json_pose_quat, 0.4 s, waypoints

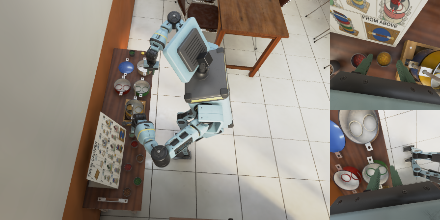R 400 -251 149, 0 0 -100, -100 1 0, 28. L 498 216 81, 27 0 -96, 0 -100 0, 67. Base. Camera 383 841 1586, -7 -47 -88, -99 -4 10
{"right": {"position": [0.400, -0.251, 0.149], "rotation": [0.002, 0.705, -0.709, 0.001], "gripper": 0.028}, "left": {"position": [0.498, 0.216, 0.081], "rotation": [0.001, -0.991, 0.000, -0.135], "gripper": 0.067}, "base": [0.000, 0.000, 0.000]}

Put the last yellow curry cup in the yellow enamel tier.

{"right": {"position": [0.400, -0.251, 0.150]}, "left": {"position": [0.497, 0.215, 0.031], "rotation": [0.000, -0.992, -0.001, -0.129]}}
